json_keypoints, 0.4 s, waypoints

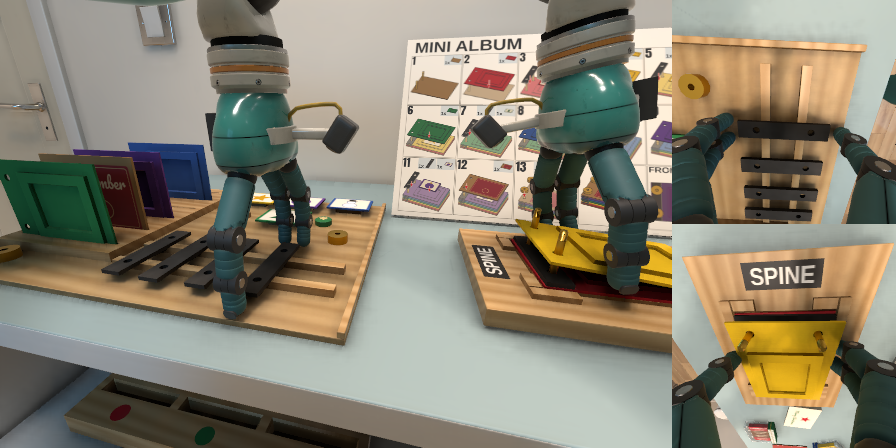R 517 -23 903, 0 -23 -97, 96 28 -7, 93, tips 0 -56 146, 12 53 146, -12 56 146. L 382 233 884, 2 0 -100, -96 -27 -2, 110, tips 0 64 146, 12 -63 146, -12 -63 147. Base. Head 30 21. Camera 185 46 1020, 81 47 -36, 50 -87 0
{"right": {"points": [517.0, 5.6, 1019.6, 462.5, -38.4, 907.0, 570.9, -6.7, 899.0], "thumb": [0.0, -55.8, 145.5], "index": [11.5, 53.2, 146.4], "middle": [-11.5, 56.0, 146.3]}, "left": {"points": [379.6, 233.8, 1003.9, 319.1, 215.6, 882.9, 444.3, 250.9, 885.0], "thumb": [0.0, 64.4, 145.9], "index": [11.5, -62.8, 146.5], "middle": [-11.5, -62.9, 146.6]}, "base": [0.0, 0.0, 0.000], "head": [0.523, 0.365]}

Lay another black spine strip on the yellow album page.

{"right": {"points": [517.5, 5.3, 1018.5, 469.1, -36.6, 905.5, 564.2, -8.8, 898.2], "thumb": [0.0, -54.2, 146.0], "index": [11.5, 52.8, 147.3], "middle": [-11.5, 54.0, 147.3]}, "left": {"points": [379.3, 233.7, 1003.1, 326.1, 217.5, 882.2, 436.8, 248.7, 884.0], "thumb": [0.0, 54.4, 145.9], "index": [11.5, -57.8, 146.4], "middle": [-11.5, -53.9, 146.6]}, "base": [0.0, 0.2, 0.000], "head": [0.524, 0.364]}
